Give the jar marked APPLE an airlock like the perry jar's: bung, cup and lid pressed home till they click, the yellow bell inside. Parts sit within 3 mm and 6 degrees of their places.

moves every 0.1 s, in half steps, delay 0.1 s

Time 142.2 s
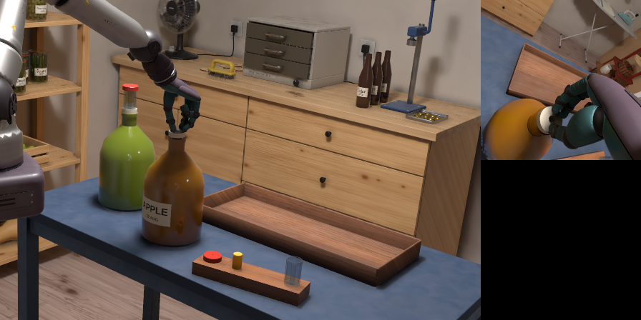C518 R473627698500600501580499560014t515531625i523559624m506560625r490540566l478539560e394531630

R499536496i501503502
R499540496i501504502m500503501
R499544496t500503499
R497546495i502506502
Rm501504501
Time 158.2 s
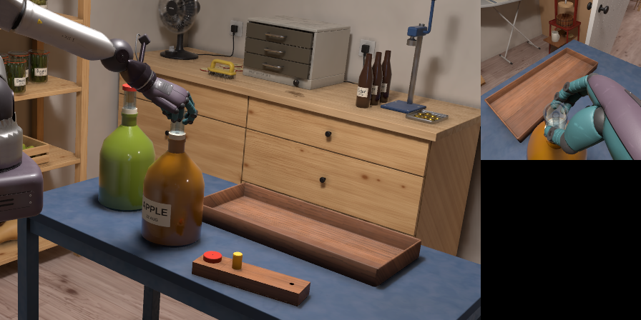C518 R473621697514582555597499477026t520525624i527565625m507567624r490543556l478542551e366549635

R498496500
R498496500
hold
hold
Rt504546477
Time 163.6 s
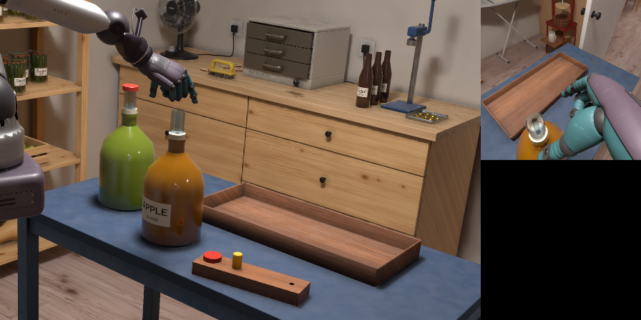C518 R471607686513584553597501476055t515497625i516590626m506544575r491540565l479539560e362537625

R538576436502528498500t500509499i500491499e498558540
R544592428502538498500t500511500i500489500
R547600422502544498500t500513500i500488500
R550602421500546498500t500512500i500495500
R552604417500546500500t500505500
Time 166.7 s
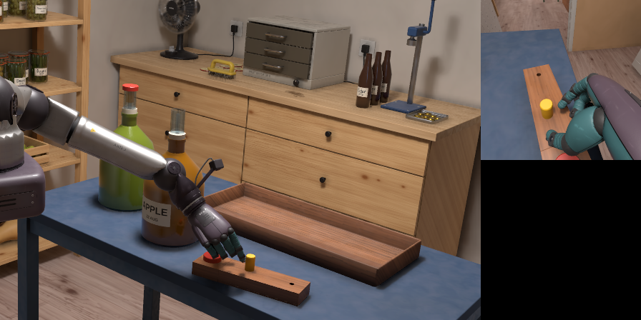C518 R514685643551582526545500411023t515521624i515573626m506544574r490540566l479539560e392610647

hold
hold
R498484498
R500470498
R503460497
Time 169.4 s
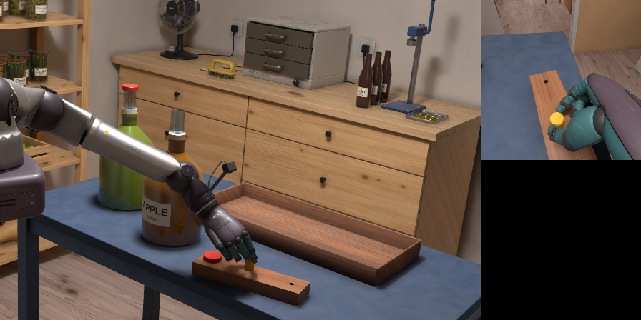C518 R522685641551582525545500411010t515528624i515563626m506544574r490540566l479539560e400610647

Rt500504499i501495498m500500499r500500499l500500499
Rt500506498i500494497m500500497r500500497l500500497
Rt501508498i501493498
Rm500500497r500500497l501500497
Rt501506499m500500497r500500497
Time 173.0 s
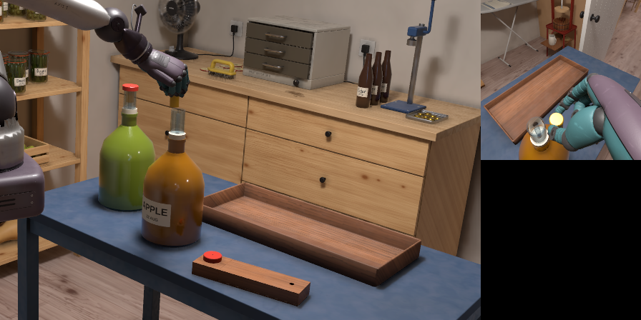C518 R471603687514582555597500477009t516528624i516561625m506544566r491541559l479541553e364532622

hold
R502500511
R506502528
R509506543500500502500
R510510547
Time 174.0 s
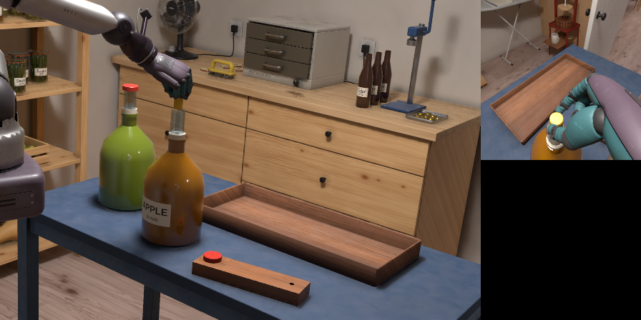C518 R472608697513582555597500477009t516529625i515562626m506544566r490542559l479541553e366539629

R500530498
R501526496
R499520496
R499512496
hold
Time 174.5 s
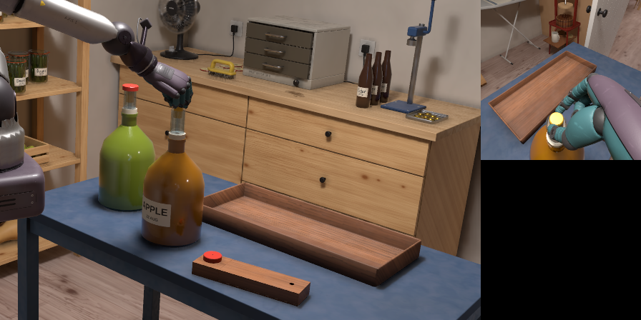C518 R472613697513582555597500477009t516529625i515562626m506544566r490542559l479541553e367541630

hold
hold
Rt500503499i500497499
Rt500501500i500501500
Rt500498500i500502500
Rt500496500i499504500
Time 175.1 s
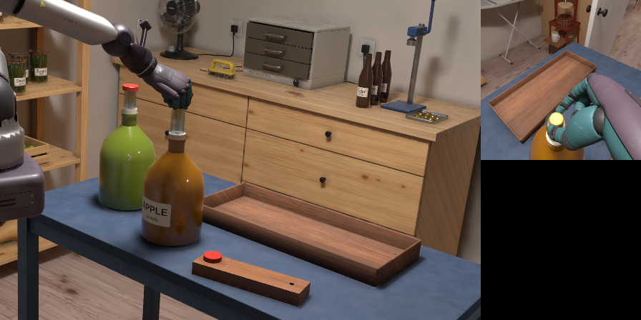C518 R472613697513582555597500477011t516528625i515563626m506544566r490542559l479541553e367541630

Rt500493500i499509500m500500502r500500502l500500501
Rt500496500i500507500r500498503
Rt499500500i500503500m500500502r500498503l500499502
Rm500500502r500499503
Rm500500502l500500502
Rm500500502r500500502l500500502
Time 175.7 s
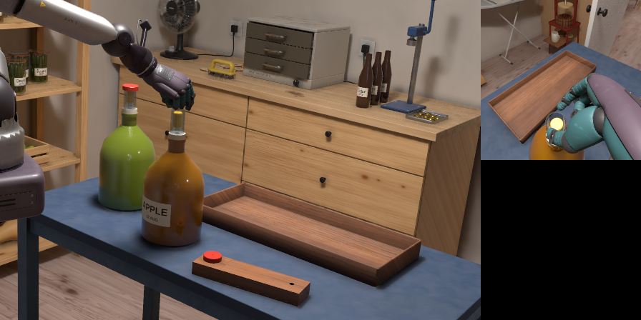C518 R472613697513582555597500477018t515524625i515570626m507544570r490540564l478540556e367541630

Ri500499499m500500502r500500502
Rm500500502r500500502l500500502
Rm500500502
Rm500500502l501500501
Rm500500502
R497490493t500488499i500512500
R497476485t500485499i500515500l500499501
R496470471500502500500t500488500
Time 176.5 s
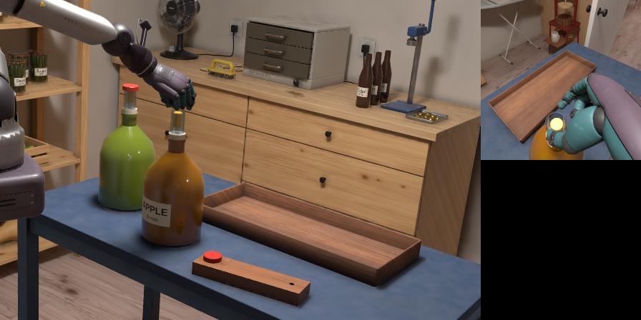C518 R472612697513582555597500477032t515515624i515580625m507544574r490540566l479540559e367540629

R499474455500506500500
R503498435500514500500
R512526417500524500500
R518558406500532500500
R524582405500538500500
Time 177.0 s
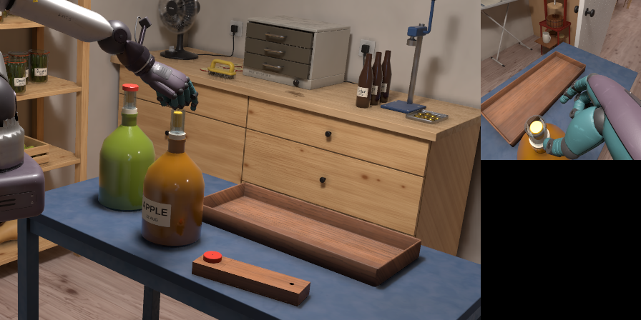C518 R474613685518582554594501467039t515509625i515584625m507544574r490540566l478539559e363540628

R528600408500540500500
R528610414500540500500
R530616418500540500500
R531618423500538500500
R532622427500536500500
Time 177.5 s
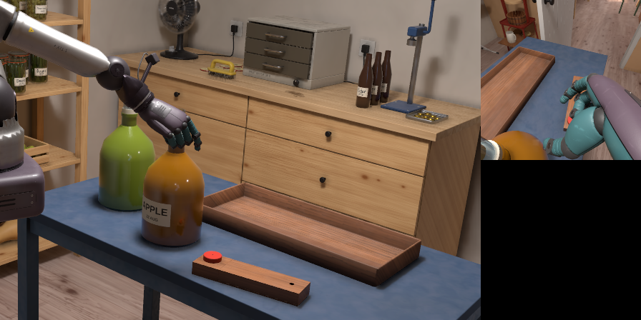C518 R480634668532582547582501443039t515510625i515584625m507544574r490540566l478539559e361558637

R533622429500536500500e514626542
R533624431500534500500e517630536
R531624431500532500500
R531624431498528500500
R531622431498524500500
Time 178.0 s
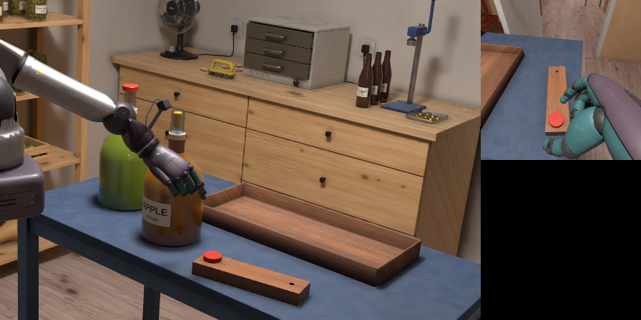C518 R487659655542582538567500426039t515510625i515584625m507544574r490540566l478539559e365582644

R528612436500518500500
R522594445500512500500
R515566460
R507538475
hold
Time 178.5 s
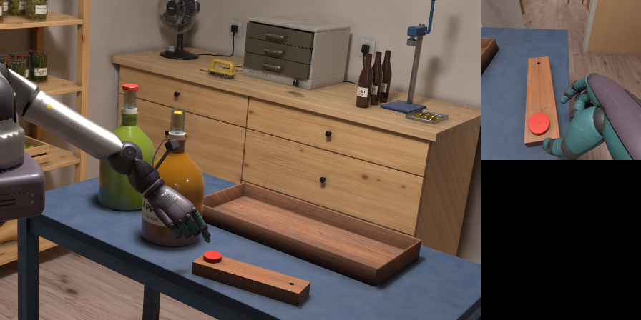C518 R491677645545582534561500420039t515510625i515584625m507544574r490540566l478539559e371595646

hold
hold
hold
R511516506
R523536515500502500500
R536556524
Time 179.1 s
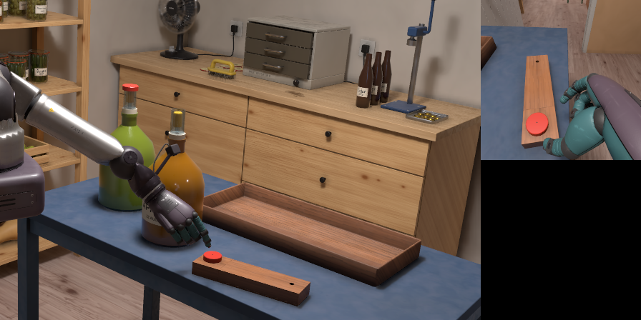C518 R493679646545582534560500420039t515510625i515584625m507544574r490540566l478539559e373598646

R543564530
R539560527
R530548521
R518528510
R509514504
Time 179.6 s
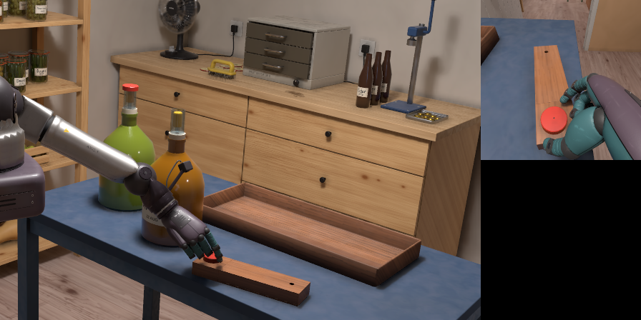C518 R500690651546582534560500420039t515510625i515584625m507544574r490540566l478539559e379610646

hold
hold
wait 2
Rt500506500i500494501
hold
Ri500495500
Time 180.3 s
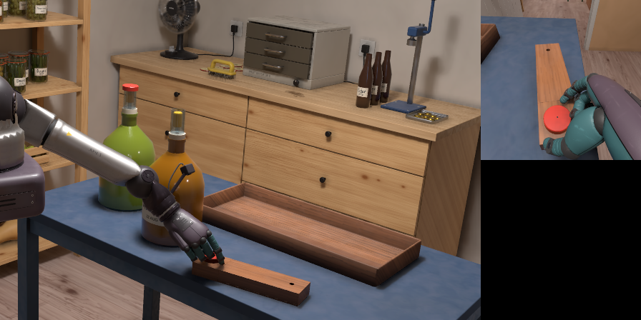C518 R500691651546582534560500420035t515513625i515582626m507544574r490540566l478539559e380610645

Rt500503500i500495500
Rt500503500i500495500
Rt500498500i500494500
Ri500493500
Ri500493500
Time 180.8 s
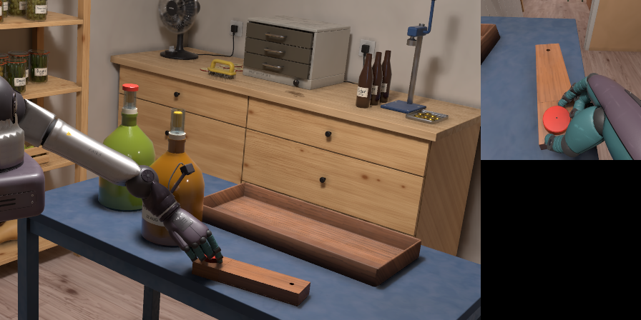C518 R500691651546582534560500420030t515514625i515574626m507544574r490540566l478539559e380610645

Ri500493500
Ri500493500
Ri500492499
Rt501506499i500495498
Rt501512499i501492498m500500498r500501498l501500498
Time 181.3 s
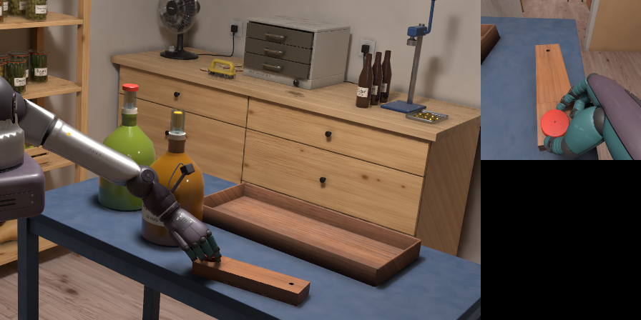C518 R500691651546582534560500420029t515511625i515567626m507544574r490540566l478539559e380611645

Rt501514498i501491497m500500497r500500497
Rt500509499i500494498m500500497r500500497l501501497
Rt500506500i500494499m500500497r500500497
Rm500500497r500500497l500500498
Rm500500497r500501497l500500498
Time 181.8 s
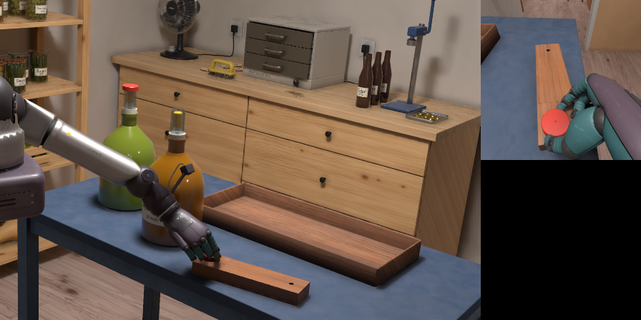C518 R500691651546582534560500420027t515513624i515567626m507544570r490540562l479540556e380610645

Rt500508499i501493498m500500497
Rt500510499i501492498r500501498l500501498
Rt500508499i501493498m500501498r500501498
Rt500507499i501494499
R498496498m499500500r500501500
R498476498
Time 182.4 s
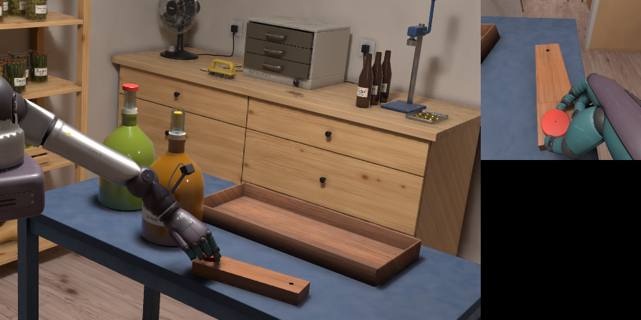C518 R500691651545582534560500420028t515513624i515567626m507545565r490542558l478541553e380610645

R498448500m500499501l500500501
R497414505500498500500
R492388510500494500500
R486372519500490500500
R480366526500488500500
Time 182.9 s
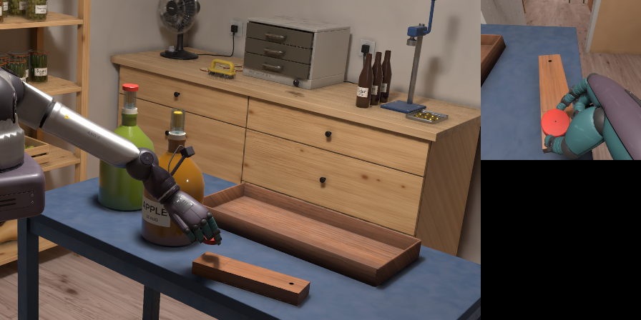C518 R499675653544582535562500421027t514514624i515568626m507544566r490542559l478541554e377597648

R475364531500484500500
R470366535502482500500
R468366536502478500500
R465368538500476500500
R463370539500474500500
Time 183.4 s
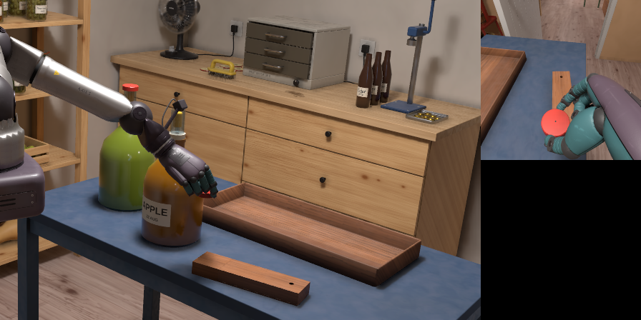C518 R493649661539583541571500430027t514514624i515568626m507544566r490542559l478541554e371573645

R461372541500470500500
R459372540500468500500
R456374542500464500500
R452376545500462500500
R449382548502458500500
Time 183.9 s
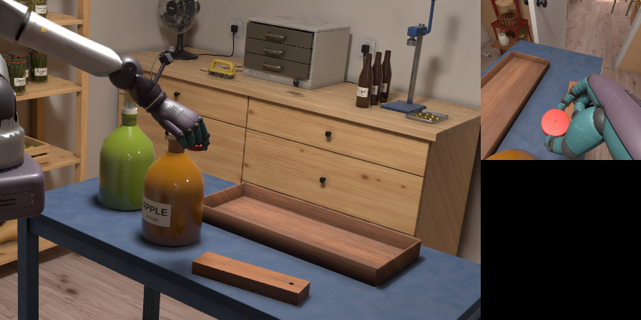C518 R484624670529583548585500447027t514514624i515568626m507544566r490542559l478541554e366549635

R445392556502456500500
R444406560502456500500
R446432560500462500500
R454456554500468500500
R470478537
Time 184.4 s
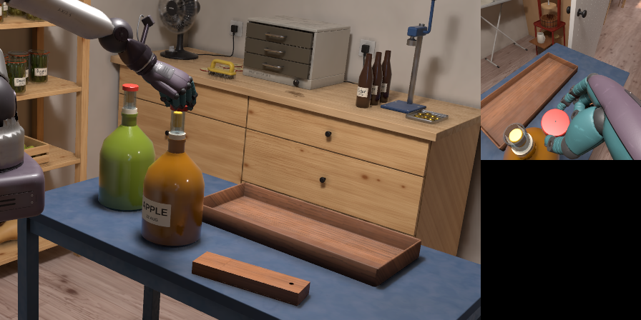C518 R473607682515583554596501472027t514514624i515568626m507544566r490542559l478541554e366532622

R484488519
R492496507502496500500
hold
R498498498
hold
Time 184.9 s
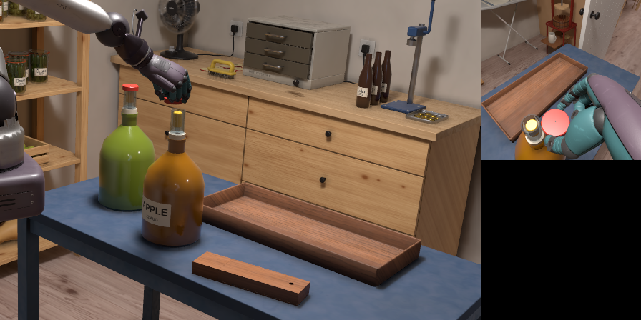C518 R471606685512582555597501477027t514514624i515568626m507544566r490542559l478541554e366530621

R500498498
R505502515
R509506537498500500500
R513512554
R513518562
R510524549498500500500
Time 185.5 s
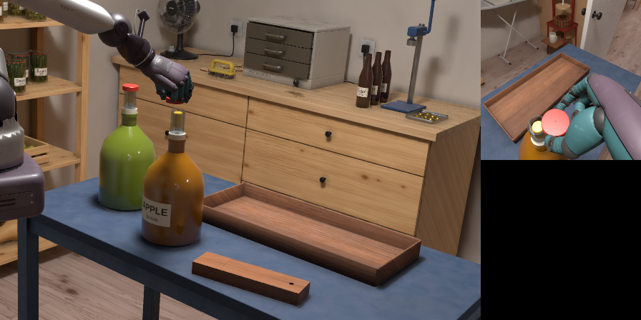C518 R472607691512583555597501477027t514514624i515568626m507544566r490542559l478541554e367535626

R507528532
R503526515
R501522504
R500516500
R498514498
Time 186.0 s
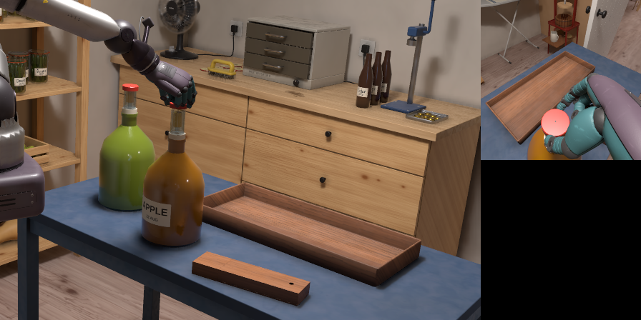C518 R474612697513583554597500477027t514514624i515568626m507544566r490542559l478541554e369540630

R499514496
R499512496
R501508496
hold
hold
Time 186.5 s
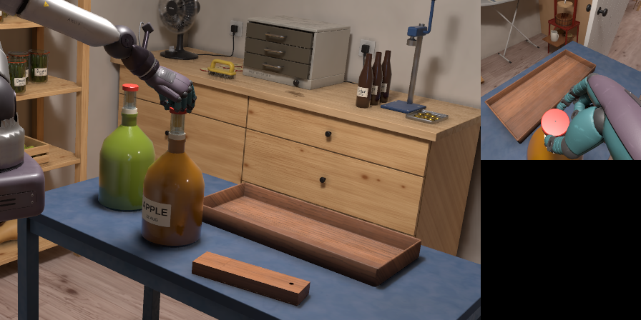C518 R474615697513583554597500477027t515514624i515568626m507544566r490542559l478541554e369540631

hold
R499498496t500503500i500497499
R499496496t499500500i499500500
Rt500498500i500502500
Rt500496500i500504500
Rt500494500i501512500m500500502r500499502l500500501
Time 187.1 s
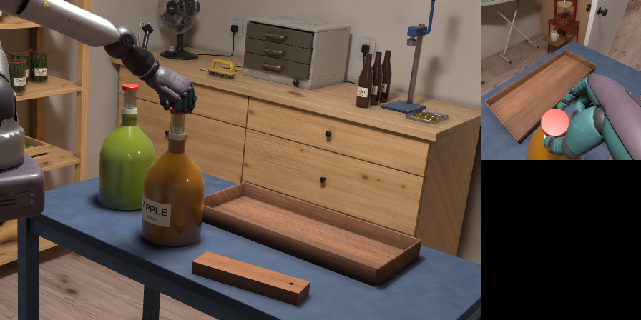C518 R474615697513583554597500477031t514511624i515570626m507544566r490542559l478541554e369540631

R498496498t500498500i500510500m500500505r500498503l500500502
R496488499t500503500i500506500m500500506r500498503
R492480500502500498500t501506500m500500505r500499503l500500502
R492474500
R490476498i500499499r500500502l500500502
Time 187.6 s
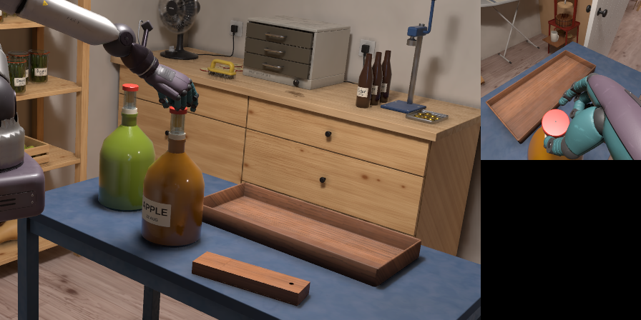C518 R473613697513583554597500477033t515513624i515580626m507543573r490540563l478541557e368540630

R495484497t500501500m500500501r500500502
Rr500500502l501498502
hold
Rl501499501
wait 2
Rt500512500i500489500
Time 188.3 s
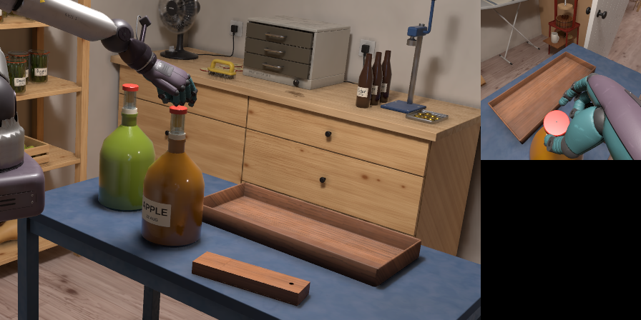C518 R472611697513583555597500477032t515514624i515579625m507543574r490540566l479539559e367539629

hold
Rt500511500i500489500
Rt500510500i500491500
Rt500502499i500497499m500500499
Rt500502500i500497500m499500500
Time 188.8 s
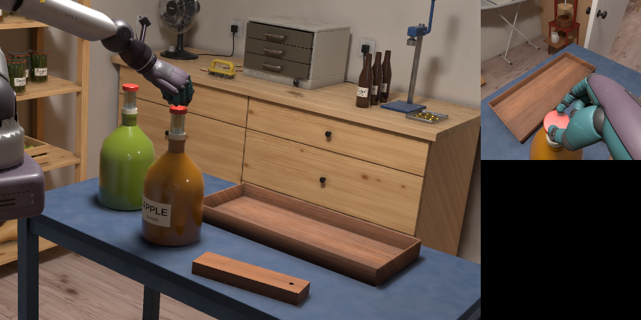C518 R472611697513583555597500477009t515529624i515564624m507543574r490540566l479539559e367539629

Rt500501500
Rt501506499i501494499m500500498r500501498l500500498
Rt500501500i499500500m500500501r500501500l500500501
Rt500504499i500497499m500500499r500500499l500500499
Rt499500501i499501501m500500501r500500501l500500501
Rt500502500i500499500
Rt500499501i500501501
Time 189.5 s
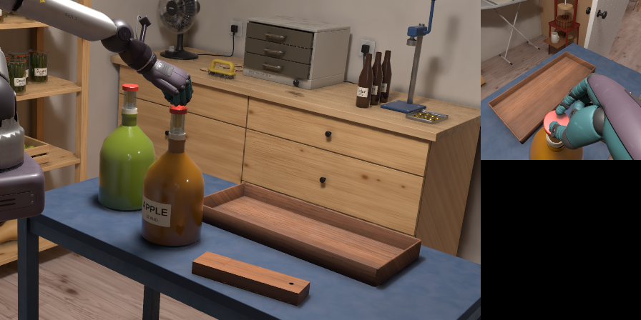C518 R472611697513583555597500477005t515533625i516562626m506543574r490540566l479539559e367539629

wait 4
R498502498502498500500
R498508500
R500512500
R500514500
R500516500
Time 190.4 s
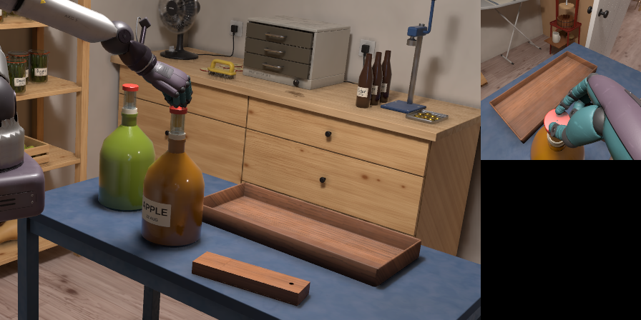C518 R472612697513582556598500478005t516532625i516562626m506543574r490540566l479539559e368539629

R500522500t499500500
R500528502
R500532502t497500500i499500500
R499536504t497500499
R499538504t496500499
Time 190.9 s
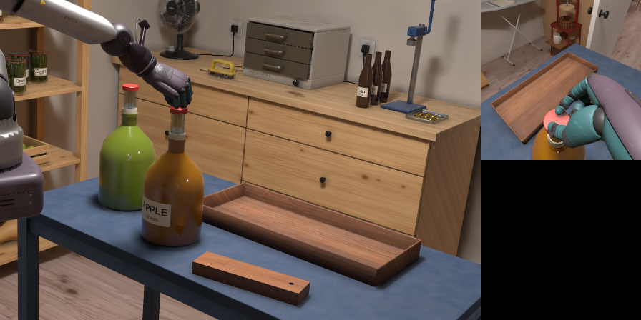C518 R472612697513581557598499478005t517532625i516561625m506543574r490540566l479539559e368540630

R499538506
R499540506t495501500
Rt497503499i499498499
Rt498507498i500494498m500500497r500500497l500500498
Rl501500497
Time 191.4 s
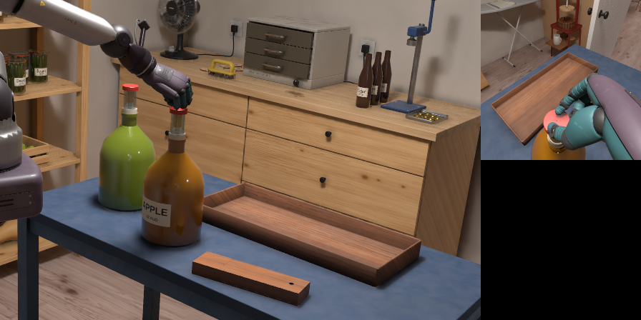C518 R473613697514581557597499478005t518531624i516560624m506543573r490540565l479539559e368540630

Rm500500497r500500497
Rt497505499m500500497r500500497l501501497
hold
Rm500500497r500500497l500500498
R492538507m500500497l500500498
R492542507
Rm500500497r499501498l500501499
hold
